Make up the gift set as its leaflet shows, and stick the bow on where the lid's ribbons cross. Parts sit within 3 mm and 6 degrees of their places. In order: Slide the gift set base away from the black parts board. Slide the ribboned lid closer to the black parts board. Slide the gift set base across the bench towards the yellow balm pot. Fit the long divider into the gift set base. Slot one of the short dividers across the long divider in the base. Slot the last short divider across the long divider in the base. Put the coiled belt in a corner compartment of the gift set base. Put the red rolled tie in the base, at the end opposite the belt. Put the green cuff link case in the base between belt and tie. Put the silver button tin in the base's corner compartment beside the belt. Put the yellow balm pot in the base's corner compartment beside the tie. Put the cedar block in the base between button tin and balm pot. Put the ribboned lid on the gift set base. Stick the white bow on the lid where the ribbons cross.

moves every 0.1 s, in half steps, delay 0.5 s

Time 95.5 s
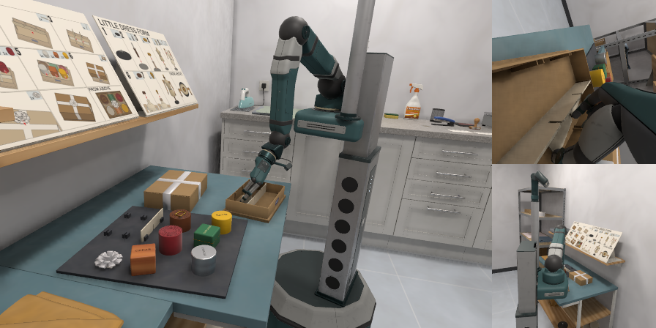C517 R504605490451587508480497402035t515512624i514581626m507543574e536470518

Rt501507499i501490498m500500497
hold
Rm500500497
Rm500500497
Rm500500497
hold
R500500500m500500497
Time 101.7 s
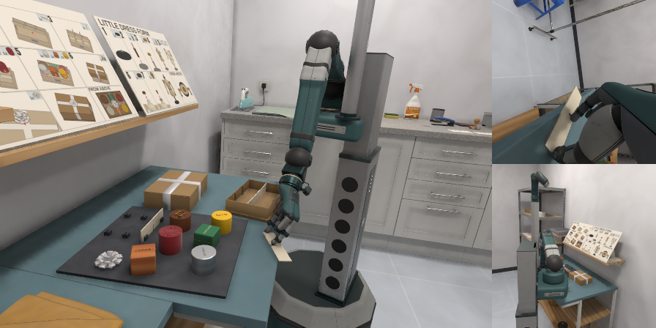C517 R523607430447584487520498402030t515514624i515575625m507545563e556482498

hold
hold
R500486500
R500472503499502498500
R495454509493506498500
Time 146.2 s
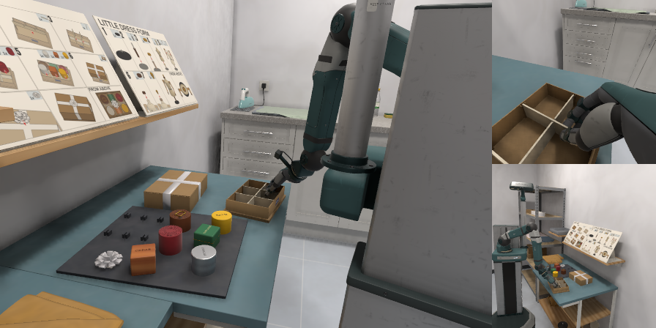C517 R524602493441581506522508597000t517540624i522552622m506551620e560473446

Rt499498501i499503502m499502501
R500498500t500500501i499499501m498499500
Rt500501501i499496500
Ri499498500m499498500
Ri500500501m499499501
Ri500501501
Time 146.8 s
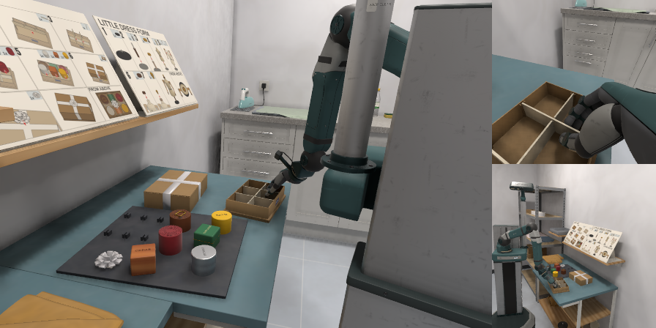C517 R525603493441581506522508597012t515533623i522559622m507562625e560474446

Ri500501501
Ri500502501
R500496500
R500478500
R497458497
R484442487500496500500
R467436473502490499500
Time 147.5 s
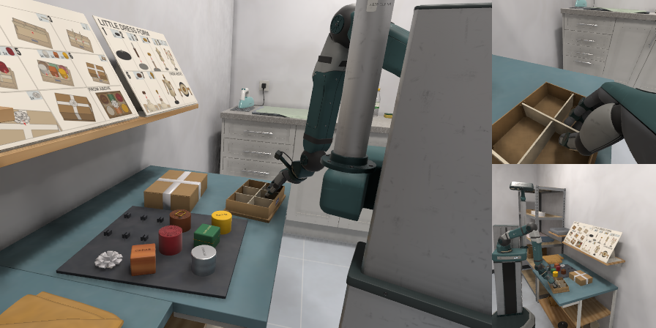C517 R525603493441581506522508597010t515534625i521558624m504560626e560474446

R448446457503484500500
R433462444503480500500
R423476439503478500500
R419486435503476500500
R418494433503476500500
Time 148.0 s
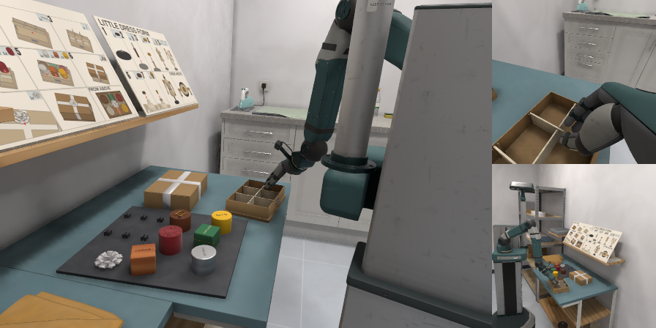C517 R522593491441580505520508598011t515534625i521560625m504560626e561467442

R417498432503476500500
R417500432503476500500
R417500432503476500500
R418500430504476502500
R419500432504476502500
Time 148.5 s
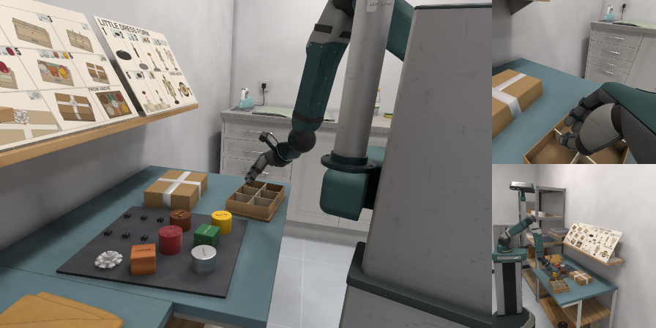C517 R504585476441581496501505600011t515534625i521560625m504560626e554459431

R418500433501478502500
R419504432501478502500
R424508434501480502500
R429514440501482502500
R447520456501488502500
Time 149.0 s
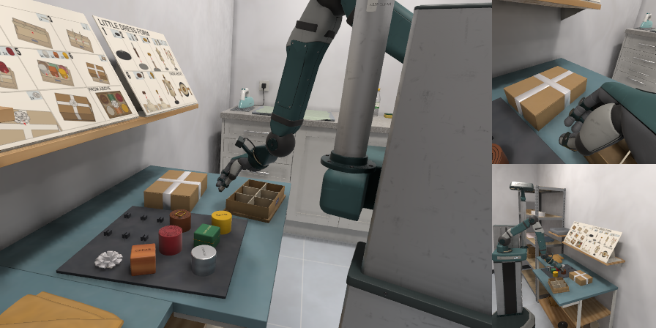C517 R483586458443581486478502598011t515534625i521560625m504560626e544460422

R468522472501492502500
R487514485
hold
hold
hold
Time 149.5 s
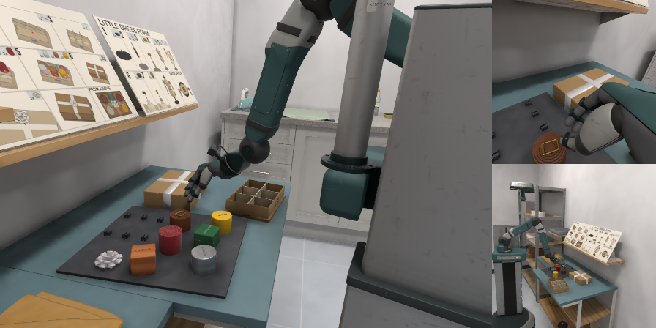C517 R464588442446581477461500592011t515534625i521560625m504560626e534464414

Rt500487500i495512501m501482473
Rt500477500i494524500m502484454
Rt501472500i496529501m502488458
Rt501468499i498532498
Rm500499493
Ri499512498m500501495
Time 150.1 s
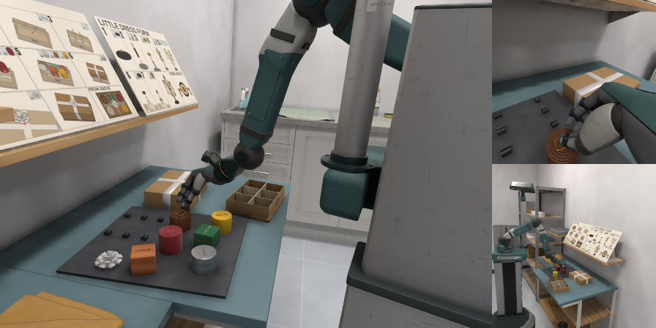C517 R461590439446581476459500591011t515534625i521560625m504560626e531468412

Rt499492498
Ri499503500
Ri500503499
R499506498t500512501i500487501
R496522495499500498500t500508502i500497501
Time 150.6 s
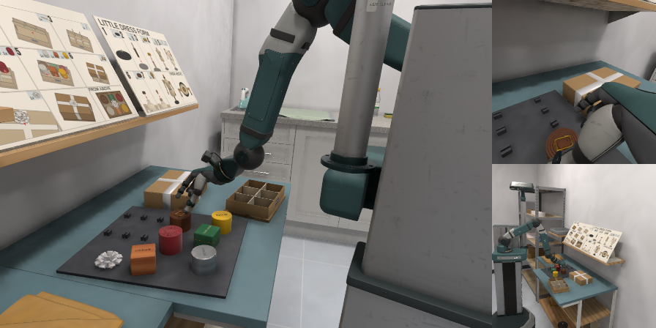C517 R461590439446581476459500591060t516496625i516599625m506542578e531468412

R496538493499498498500t500505501
R498542494t500505500i500497500
R500534497i500488500
R503518500t500501500i500497500
R501504502t500506500i500497500m500500498
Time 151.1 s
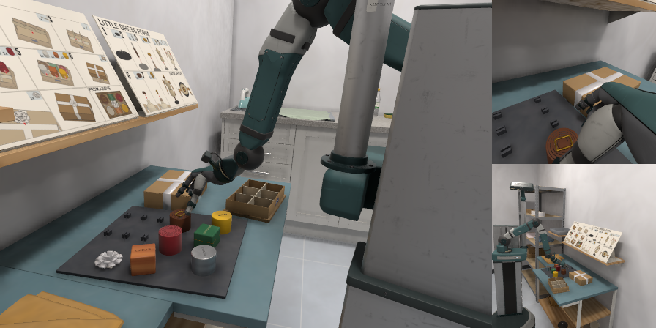C517 R461591439446581476459500591067t515490623i515601625m506543575e531468412

Rt500502500i500501500m500500499
Rt500504500i500495500
Rt500504500m500500501
Rt500511500i500490500
Ri500490500
